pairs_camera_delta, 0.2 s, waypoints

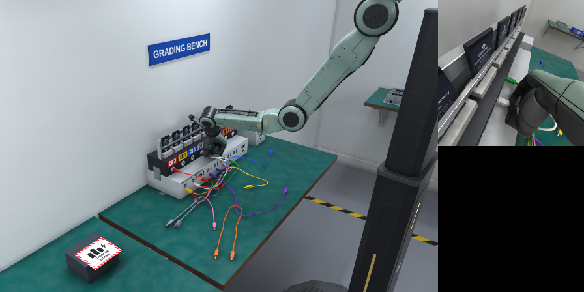R -51 48 1617, -34 84 43, 63 -14 77, 0, tips 20 46 128, 25 63 130, 8 53 81, -13 50 72. Base. Camera 860, 2 -90 -45

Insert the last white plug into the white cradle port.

position x=-13 y=-3 z=+5 rotation rx=+0.1 ry=-0.6 rz=+0.1 grip=+1 thumb thumb_x=+3 thumb_y=+3 thumb_z=-1 index index_x=+1 index_y=-5 index_z=-1 middle middle_x=+0 middle_y=+0 middle_z=+3 ring ring_x=+0 ring_y=-1 ring_z=+3 | base forward=+0 left=+0 turn_left=+0.0
